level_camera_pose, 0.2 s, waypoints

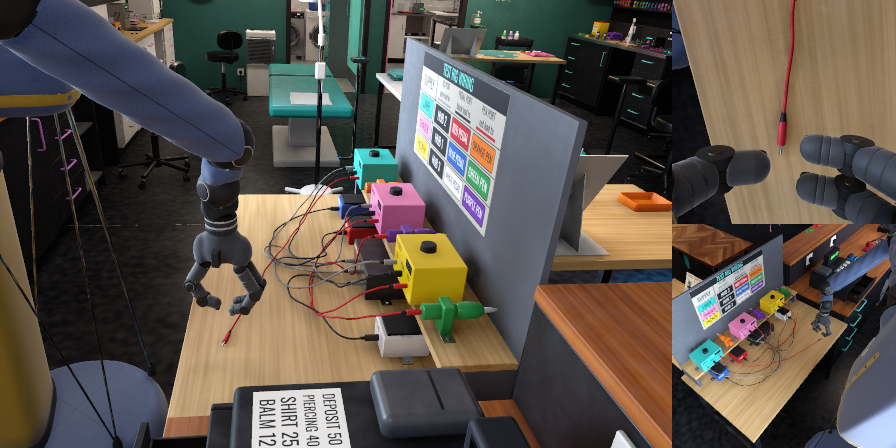R -193 623 898, 1 100 0, 99 -1 -11, 19, tips 0 -21 158, 15 20 160, -15 20 160. Base. Camera 1501, 2 43 90, 100 -5 0
R452656474501600500599499489019t500500500i500500500m500500500 B500500500

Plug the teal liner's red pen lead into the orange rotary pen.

R452663476501600500599500488016t500502499i500498499m500498499
